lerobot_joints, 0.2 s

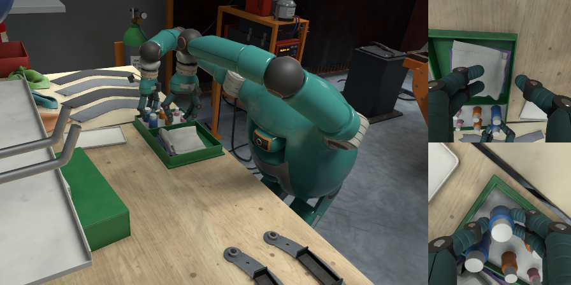R joints 115 106 -73 122 -74 95 11, 407 -369 59, 3 -8 -100, -84 -54 2, 24, tips 0 -20 145, 12 20 146, -12 21 146. L joints 153 29 -88 81 -57 85 76, 427 -126 154, 8 -7 -99, 99 -12 9, 39, tips 0 29 145, 12 -28 146, -12 -28 146. Torso joints 374. Base. Camera 978 697 654, -56 -66 -51, -79 61 7
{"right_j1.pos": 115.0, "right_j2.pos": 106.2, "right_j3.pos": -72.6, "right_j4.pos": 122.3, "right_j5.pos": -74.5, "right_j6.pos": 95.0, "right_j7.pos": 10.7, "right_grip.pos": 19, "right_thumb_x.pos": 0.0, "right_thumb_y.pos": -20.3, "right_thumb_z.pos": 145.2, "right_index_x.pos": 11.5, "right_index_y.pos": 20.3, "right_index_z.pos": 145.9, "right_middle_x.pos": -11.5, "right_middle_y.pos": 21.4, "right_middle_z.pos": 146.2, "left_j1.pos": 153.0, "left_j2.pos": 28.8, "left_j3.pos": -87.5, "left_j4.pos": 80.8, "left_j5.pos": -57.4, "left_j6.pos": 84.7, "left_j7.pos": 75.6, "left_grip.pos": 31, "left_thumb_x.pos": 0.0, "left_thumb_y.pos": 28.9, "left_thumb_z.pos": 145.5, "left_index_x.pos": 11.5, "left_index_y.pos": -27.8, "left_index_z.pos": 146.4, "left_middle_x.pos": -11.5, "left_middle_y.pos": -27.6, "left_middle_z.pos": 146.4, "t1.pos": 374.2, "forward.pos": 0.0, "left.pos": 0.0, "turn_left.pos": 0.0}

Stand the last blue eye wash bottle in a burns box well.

{"right_j1.pos": 115.0, "right_j2.pos": 106.2, "right_j3.pos": -72.6, "right_j4.pos": 122.3, "right_j5.pos": -74.5, "right_j6.pos": 94.9, "right_j7.pos": 10.7, "right_grip.pos": 21, "right_thumb_x.pos": 0.0, "right_thumb_y.pos": -21.9, "right_thumb_z.pos": 145.2, "right_index_x.pos": 11.5, "right_index_y.pos": 22.8, "right_index_z.pos": 145.9, "right_middle_x.pos": -11.5, "right_middle_y.pos": 23.9, "right_middle_z.pos": 146.2, "left_j1.pos": 153.0, "left_j2.pos": 28.8, "left_j3.pos": -87.5, "left_j4.pos": 80.8, "left_j5.pos": -57.4, "left_j6.pos": 84.7, "left_j7.pos": 75.6, "left_grip.pos": 31, "left_thumb_x.pos": 0.0, "left_thumb_y.pos": 28.2, "left_thumb_z.pos": 145.4, "left_index_x.pos": 11.5, "left_index_y.pos": -27.3, "left_index_z.pos": 146.3, "left_middle_x.pos": -11.5, "left_middle_y.pos": -27.7, "left_middle_z.pos": 146.3, "t1.pos": 374.2, "forward.pos": 0.0, "left.pos": 0.0, "turn_left.pos": 0.0}
